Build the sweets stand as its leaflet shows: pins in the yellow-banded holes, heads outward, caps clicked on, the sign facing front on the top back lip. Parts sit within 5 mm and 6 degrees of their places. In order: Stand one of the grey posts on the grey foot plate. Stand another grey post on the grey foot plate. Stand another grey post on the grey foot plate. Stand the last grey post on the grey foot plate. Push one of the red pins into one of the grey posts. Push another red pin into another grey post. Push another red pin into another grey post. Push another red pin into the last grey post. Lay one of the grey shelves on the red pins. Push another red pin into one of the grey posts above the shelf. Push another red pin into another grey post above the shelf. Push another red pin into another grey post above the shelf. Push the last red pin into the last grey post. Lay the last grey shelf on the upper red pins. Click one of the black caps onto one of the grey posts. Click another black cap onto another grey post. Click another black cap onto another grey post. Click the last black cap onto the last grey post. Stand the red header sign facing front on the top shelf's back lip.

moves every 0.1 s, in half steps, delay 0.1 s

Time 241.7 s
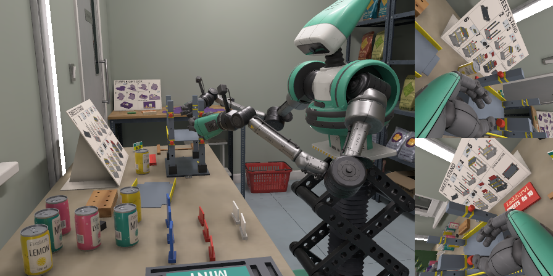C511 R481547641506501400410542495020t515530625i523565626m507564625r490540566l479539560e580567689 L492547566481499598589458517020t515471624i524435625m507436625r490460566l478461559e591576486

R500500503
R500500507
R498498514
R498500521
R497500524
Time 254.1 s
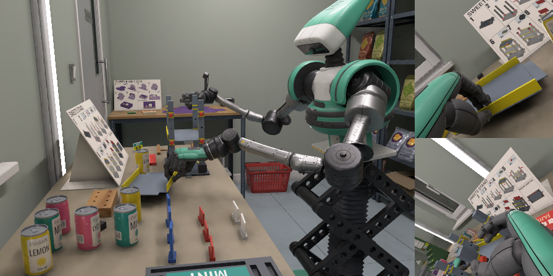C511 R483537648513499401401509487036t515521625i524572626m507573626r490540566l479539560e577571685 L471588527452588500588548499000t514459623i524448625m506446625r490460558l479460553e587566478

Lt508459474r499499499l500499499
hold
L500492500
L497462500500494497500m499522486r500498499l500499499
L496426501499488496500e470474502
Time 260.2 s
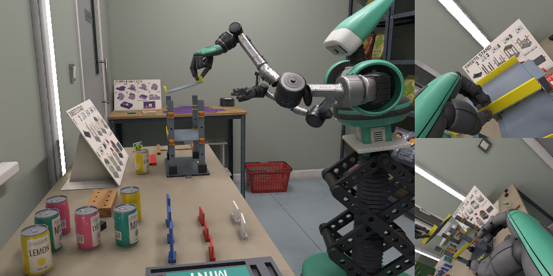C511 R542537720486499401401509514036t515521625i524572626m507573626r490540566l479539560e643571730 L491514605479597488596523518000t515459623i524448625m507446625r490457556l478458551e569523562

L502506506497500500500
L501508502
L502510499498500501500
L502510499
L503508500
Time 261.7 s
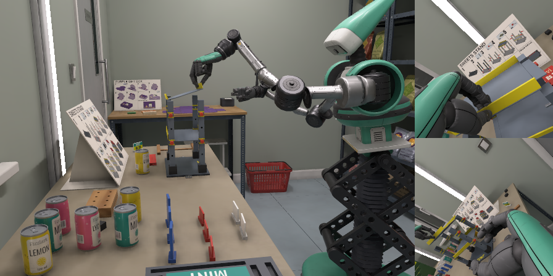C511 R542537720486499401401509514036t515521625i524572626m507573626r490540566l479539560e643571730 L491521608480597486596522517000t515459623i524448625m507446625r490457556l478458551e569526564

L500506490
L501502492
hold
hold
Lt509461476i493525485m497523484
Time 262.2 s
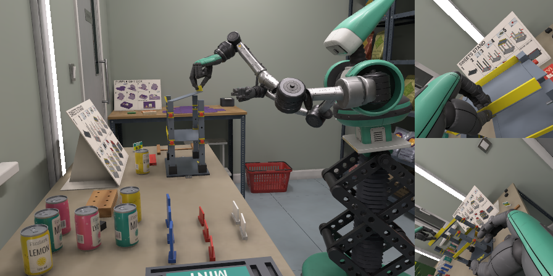C511 R542537720486499401401509514036t515521625i524572626m507573626r490540566l479539560e643571730 L491523607480597486596522517000t515459623i524448625m507446625r490457556l478458551e569528562

hold
hold
hold
hold
hold
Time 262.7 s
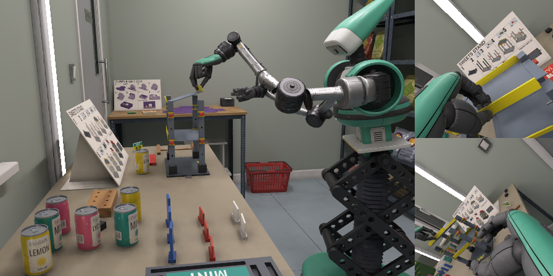C511 R542537720486499401401509514036t515521625i524572626m507573626r490540566l479539560e643571730 L491523607480597486596522517000t516459623i524448625m507446625r490457556l478458551e569528562

L498498497
L495502493
L497506492
L499508496
L500508500
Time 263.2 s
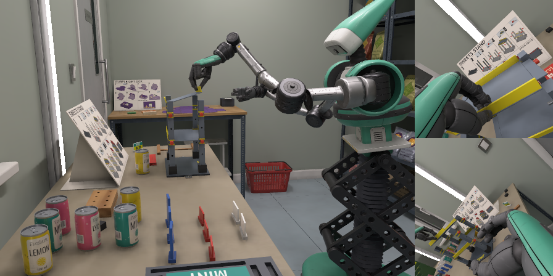C511 R542537720486499401401509514036t515521625i524572626m507573626r490540566l479539560e643571730 L490524606481597486596522517000t516459623i524448625m507446625r490457556l478458551e569529562

L501508502
L501506504
L500504507
L500504510
L500504507
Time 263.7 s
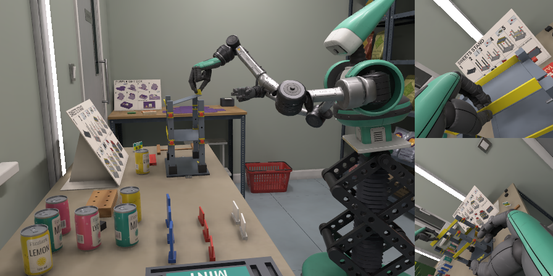C511 R542537720486499401401509514036t515521625i524572626m507573626r490540566l479539560e643571730 L490526607480597486596522517000t516459623i524448625m507446625r490457556l478458551e570530562

L501504504
L501506502
L502508499
L502508499
L502508496
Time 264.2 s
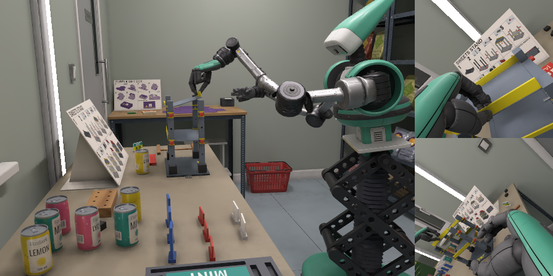C511 R542537720486499401401509514036t515521625i524572626m507573626r490540566l479539560e643571730 L490528608480597486596522517000t516459623i524448625m507446625r490457556l478458551e570531562

L505506494500500503500
L508508494500500510500
L510512497502500516500e508524470
L512514496502502520500
L512514496502502520500
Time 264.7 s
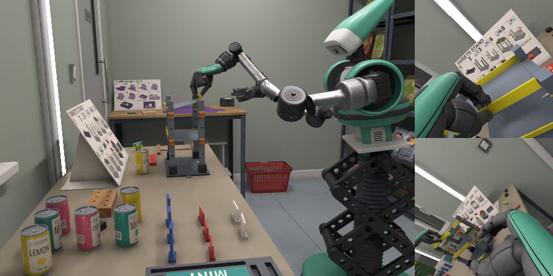C511 R542537720486499401401509514036t515521625i524572626m507573626r490540566l479539560e643571730 L491531607475596486595527517000t516459623i524448625m507446625r490457556l478458551e571535558

L512516499502500520500
L510514500501500522500m497524483
L509512499501500522500
L508512497503502518500
L506506498
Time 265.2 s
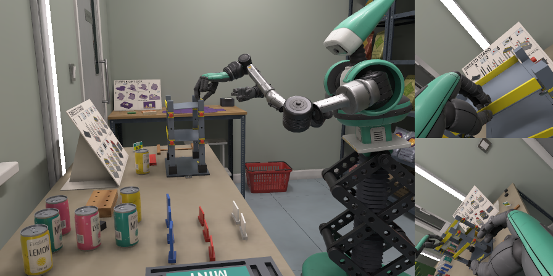C511 R542537720486499401401509514036t515521625i524572626m507573626r490540566l479539560e643571730 L493535606457590488588544517000t516459623i524448625m507446625r490457556l478458551e574543551

L503500500501500504500
hold
hold
L502504499498500501500
L500510497
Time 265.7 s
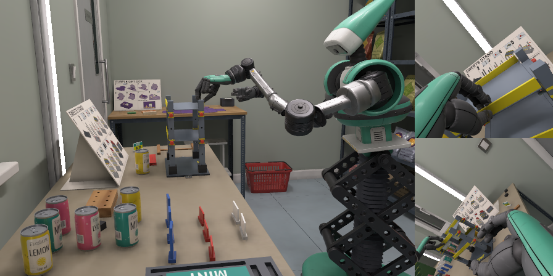C511 R542537720486499401401509514036t515521625i524572626m507573626r490540566l479539560e643571730 L493536606454588489586548517000t516459623i524448625m507446625r490457556l478458551e575545549

L502512499
L502510499500500500500t506469484i495519490m498518488
L502508499t502489496i498507497m499507496
L500506500t500501500i501500500m500499500
L500504500i501499500
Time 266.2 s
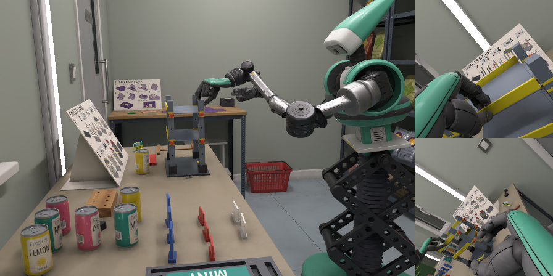C511 R542537720486499401401509514036t515521625i524572626m507573626r490540566l479539560e643571730 L493540606454588489587547516000t515460623i523447625m506446625r490457556l478458551e575546548

Lt500501500i500499500m500499500
Lt500502499i499498499m500498499
Lt500505500i500494499m500495499r500501501l500501501
Lt500508501i500492500m500493500r500501502l501503503
L502496499t500506501i500494500m500495500r500502506l501502506
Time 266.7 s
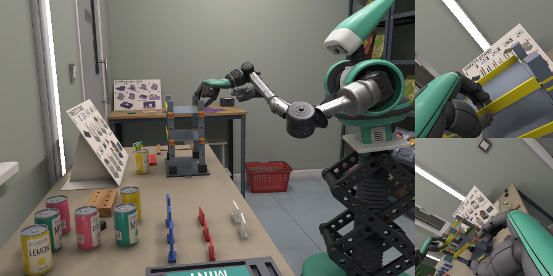C511 R542537720486499401401509514036t515521625i524572626m507573626r490540566l479539560e643571730 L493540606454588489586548516005t515463623i524443625m506442625r490457556l478458551e576547548

L503482500t500503501i500498501m500498501r500501504l500501504
L501466502l500500502
L500462500r500500502l500500502
L500466500
L500480500r500500502
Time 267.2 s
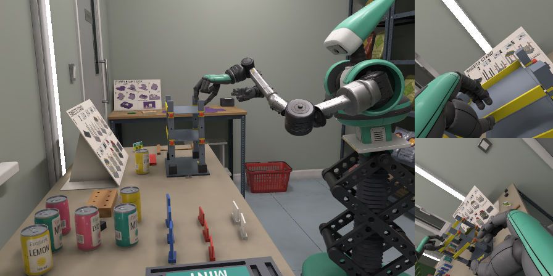C511 R542537720486499401401509514036t515521625i524572626m507573626r490540566l479539560e643571730 L493535606453588489586548516016t515469624i524438626m507437626r490459562l478460556e575545549

Lr500500502l501500502
Lr500500502
Lr500500502
L507498500
L532492504r500501501e502496489
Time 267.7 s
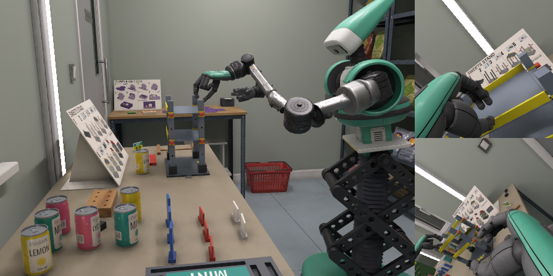C511 R542537720486499401401509514036t515521625i524572626m507573626r490540566l479539560e643571730 L493532606454588489586548516016t515469624i524438626m507437626r490459565l479460559e574543550

L563486506499502498500t500502500i499497500m500498500
L586486497499504496500t500507500i499492500m500492500
L596492483500508490500t500510500i500489500m500490500
L590502458500514483500
L577512435498518477500
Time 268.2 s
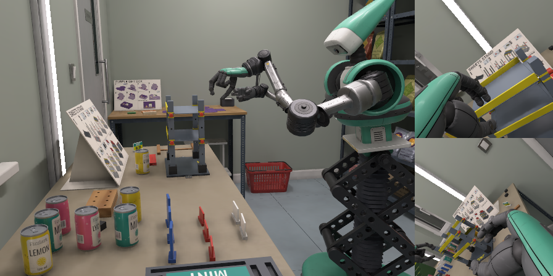C511 R542537720486499401401509514036t515521625i524572626m507573626r490540566l479539560e643571730 L512530605457590491589544512033t515477625i524429626m507429626r490460566l479460559e576545545

L558520417499522471500e543512415
L539524406501526470500
L506522402501526470500
L473520404499524471500
L446520411499520474500
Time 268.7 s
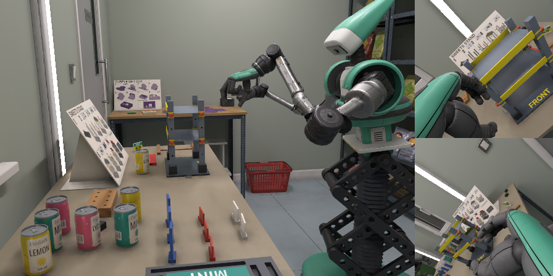C511 R543537720486499401401509514036t515521625i524572626m507573626r490540566l479539560e643571730 L522536582478598498597521492037t515479624i524426626m507427626r490460566l479460559e587548525

L432518418501518477500
L429516425502516482500
L436514430501514484500
L450512447499510488500
L464508464499508491500
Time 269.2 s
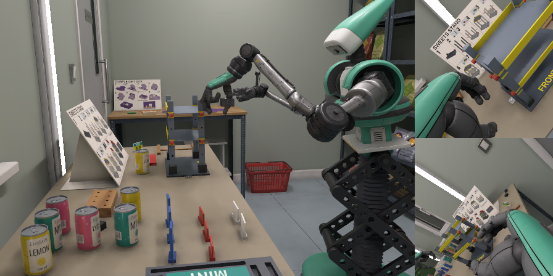C511 R542537720486499401401509514036t515521625i524572626m507573626r490540566l479539560e643571730 L506541563497600500597503477037t515479624i524426626m507427626r490460566l479460559e589545522

L483504483
hold
L500498500
hold
hold
B502500500
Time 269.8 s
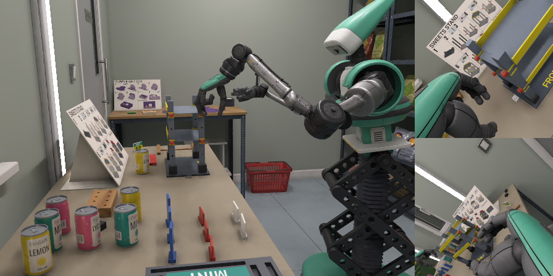C511 R542537720486499401401509514036t515521625i524572626m507573626r490540566l479539560e643571730 L503541559500600500597500475037t515479624i524426626m507427626r490460566l479460559e587543523

B505500501
B508500503
B511500505
B515501506
B519501506
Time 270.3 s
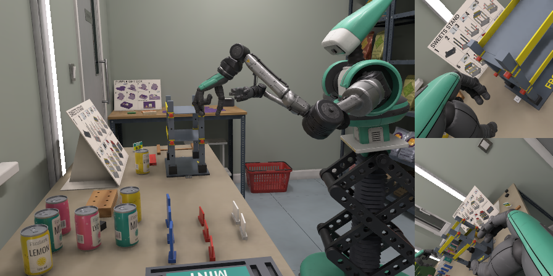C511 R539537719487499401401509513036t515521625i524572626m507573626r490540566l479539560e639571730 L500541558500600500597500476037t515479624i524426626m507427626r490460566l479460559e585543523

B522501507
B524501508
B527501510
B530501511
B533501512
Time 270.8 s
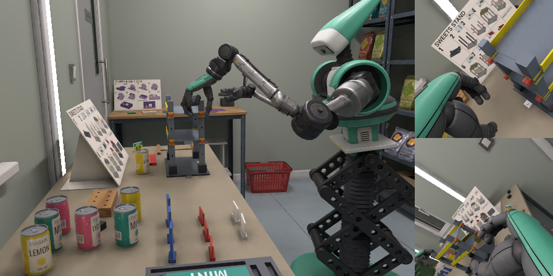C511 R524537717490499401401509510036t515521625i524572626m507573626r490540566l479539560e624571730 L490541555500600500598500478037t515479624i524426626m507427626r490460566l479460559e576543522

B535502512
B537502512
B538502513
B540502514
B541502515
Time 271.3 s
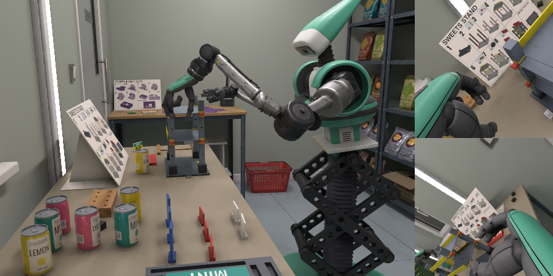C511 R501537712494499400401509506036t515521625i524572626m507573626r490540566l479539560e601571730 L475541549500600500598500483037t515479624i524426626m507427626r490460566l479460559e562543519

B542502515
B543502515
B544502515
B544502516
B544502516
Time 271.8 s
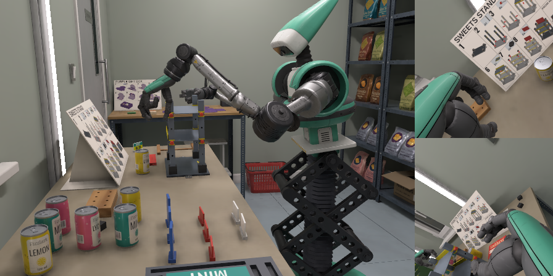C511 R474537705500499400400509500036t515521625i524572626m507573626r490540566l479539560e572571728 L457541540500600500599500488037t515479624i524426626m507427626r490460566l479460559e545543515

B544502515
B543502515
B542502515
B541502515
B540502514
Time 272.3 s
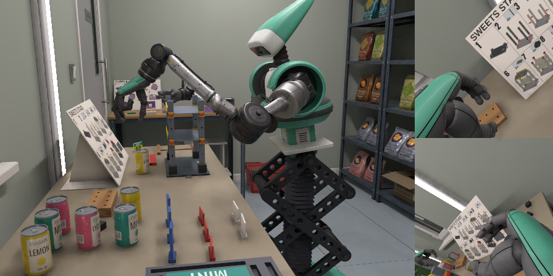C511 R447537696505499400401509495036t515521625i524572626m507573626r490540566l479539560e544571725 L439541530500600500600500494037t515479624i524426626m507427626r490460566l479460559e528543511

B538502513
B536502512
B534502512
B532501512
B529501511
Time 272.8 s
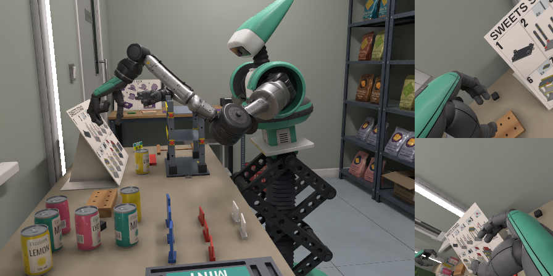C511 R424537687510499401401509490036t515521625i524572626m507573626r490540566l479539560e519571720 L424541521500600500600500499037t515479624i524426626m507427626r490460566l479460559e514543506

B526501509
L503498500 B524501508
B521501507
B517501506
B514500505
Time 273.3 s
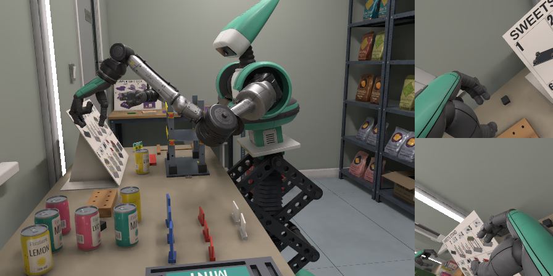C511 R408537680513499401401509487036t515521625i524572626m507573626r490540566l479539560e502571716 L414541514500600500600500502037t515479624i524426626m507427626r490460566l479460559e505543502

B511500504
B507500502
hold
hold
hold
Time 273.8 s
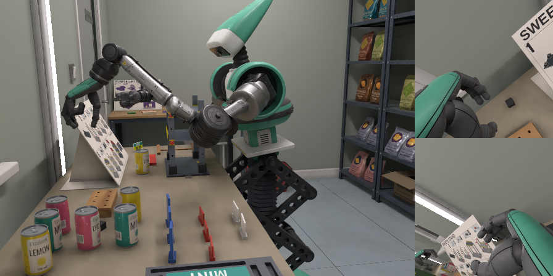C511 R402537677515499401401509485036t515521625i524572626m507573626r490540566l479539560e496571715 L410542512500600500600500503037t515479624i524426626m507427626r490460566l479460559e501543501

hold
hold
R497502500503500500500t500501500i500499500m500499500 L497502500
R490512497513494508500t500499500i500501500m500501500 L494512499
R484526494525488514500 L489524498
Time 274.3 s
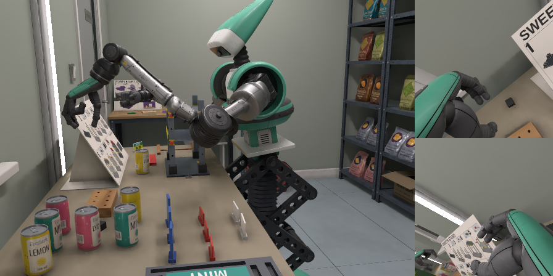C511 R403537677515500401401509486036t515521625i524572626m507573626r490540566l479539560e496571715 L410542512500600500600500503037t515479624i524426626m507427626r490460566l479460559e501543501

R475536493534486520500 L480538497
R471542491539484524500 L478548496
R470544489543482526500 L475550496
R470546489543482526500 L475552496
R470544489543482526500 L475552496
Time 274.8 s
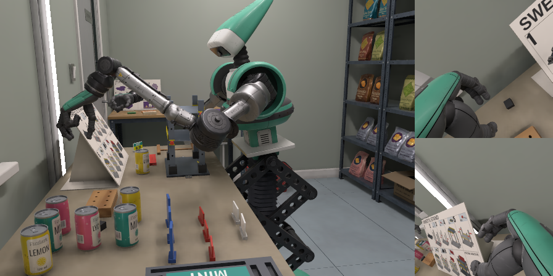C511 R397548676525533409404498473038t514520625i524573626m507574626r490540566l479539560e486564714 L405551511500600500600500503037t515479624i524426626m507427626r490460566l479460559e501546502

R472544488542482524500 L475552496
R474544487543484526500 L474552494
R474546487543484526500 L475552496
R474546487543484526500 L475550496
R474546487542482524500 L475552496
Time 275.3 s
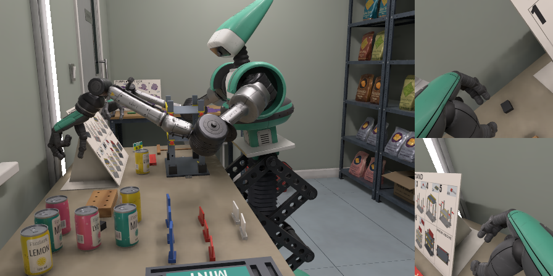C511 R390562674526570433411491455038t514520625i524573626m507574626r490540566l479539560e477557711 L398565510500600500600500503037t515479624i524426626m507427626r490460566l479460559e499550505

R474548487542482524500 L475552496
R474548484543484526500 L475552496
R475548486541484527500 L478548496
R475548486541482527500 L480542497
R478546486539482524500 L482536496
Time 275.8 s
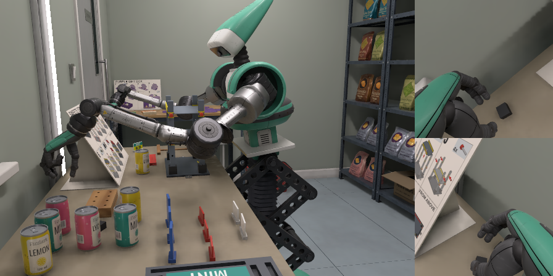C511 R382576672516594469422493438038t514520625i524573626m507574626r490540566l479539560e472555707 L392579509501600500600499503037t515479624i524426626m507427626r490460566l479460559e497553509

R481542487538484522500 L483530497
R483534490530490518500 L489522498
R489524491519492513500 L493514500
R495512496509496506500 L497508500
hold
